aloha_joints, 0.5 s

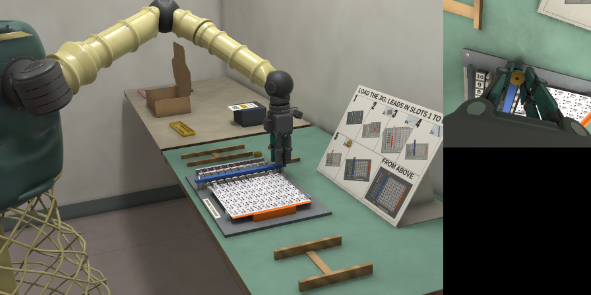R joints 107 -9 -64 105 -102 64 123, 611 -609 68, -1 0 -100, -53 -85 1, 24. Torso joints 603. Base. Camera -597 -1501 642, 68 65 -33, 67 -74 -7
[1.861, -0.156, -1.118, 1.826, -1.781, 1.114, 2.151, 0.21, 0.603, 0.000, 0.000, 0.000]

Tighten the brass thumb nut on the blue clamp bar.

[1.859, -0.153, -1.119, 1.823, -1.779, 1.116, 2.167, 0.12, 0.603, 0.000, 0.000, 0.000]
